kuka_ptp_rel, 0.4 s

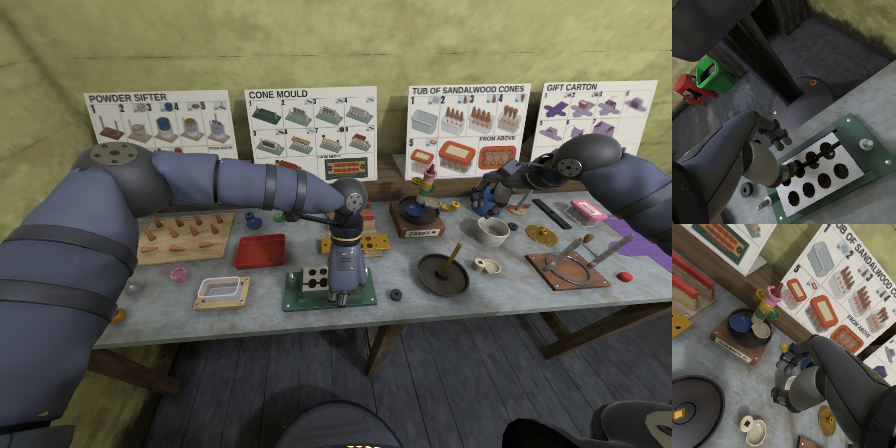R joints 48 78 -35 108 70 -71 27, 524 -422 178, 0 0 -100, 100 -1 0, 28, tips 15 26 124, 24 68 125, 6 68 125, -10 40 66, -21 39 59. L joints 100 4 -109 91 -56 80 75, 396 -33 83, 23 3 -97, 97 -5 23, 25, tips 15 -27 124, 24 -67 125, 6 -66 125, -10 -41 62, -22 -40 56. Torso joints 616. Base. Camera 131 -8 550, 71 -7 -70, -10 -100 0

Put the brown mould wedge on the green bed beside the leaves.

R: GRIP(27.2)
L: PTP_REL {A1 0.77, A2 0.32, A3 0.63, A4 0.32, A5 0.61, A6 0.69, A7 0.20}
L: GRIP(25.8)
L: SET_ring({ring_x 0.1, ring_y 0.5, ring_z 3.3})
L: SET_little({little_x 0.3, little_y -0.3, little_z 2.6})
